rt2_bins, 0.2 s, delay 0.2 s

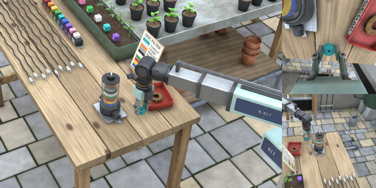R 424 -548 54, 1 0 -100, -99 -14 0, 34. Base. Camera 1253 625 1421, -43 -61 -67, -85 52 7

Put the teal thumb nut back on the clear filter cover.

0 139 114 165 128 128 142 255 128 128 128
